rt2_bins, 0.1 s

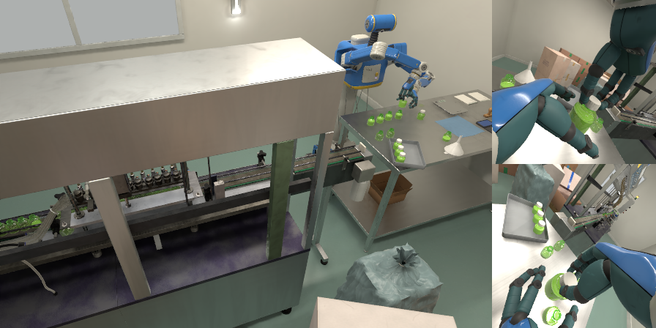R 522 0 1129, -1 2 -100, 24 -97 -2, 25, tips 17 23 124, 22 63 126, 4 62 125. L 519 19 1086, 12 -93 -34, -99 -12 -1, 96, tips 15 12 123, 24 -102 126, 7 -106 125. Base. Camera 2154 -1718 2236, -73 25 -63, 32 95 0

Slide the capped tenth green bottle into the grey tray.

0 133 119 128 128 128 141 230 128 128 128 128 128 128 128 128 128 128 142 131 128 128 128 0 128 128 128 128 128 128 128 128 128 128 128 128
